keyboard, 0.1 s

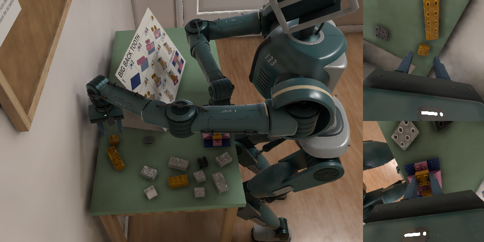R 99 927 749, 0 100 0, -100 0 -3, 30. L -279 909 751, 0 100 -1, -98 0 -17, 51. Base. Camera 1694, -2 76 65, 100 3 0

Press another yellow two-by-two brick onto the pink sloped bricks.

R> f3 w1 x11
